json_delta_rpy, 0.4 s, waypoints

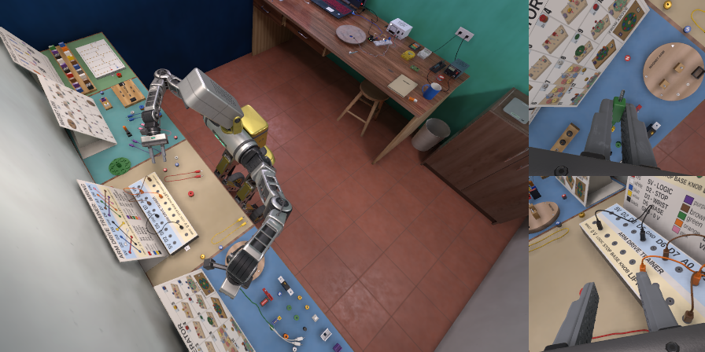R 384 -125 207, 35 77 -53, 91 -42 -1, 40. L 420 551 398, 19 -1 -98, -89 -42 -17, 11. Base. Camera 429 622 1245, -34 -32 -88, -78 62 8

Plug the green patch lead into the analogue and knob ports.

{"right": {"position": {"x": -0.1, "y": 0.0, "z": 0.0}}, "left": {"position": {"x": -18.7, "y": -140.0, "z": 48.3}, "rotation": {"roll": -10.1, "pitch": -4.7, "yaw": 4.6}, "grip": 0.00}}
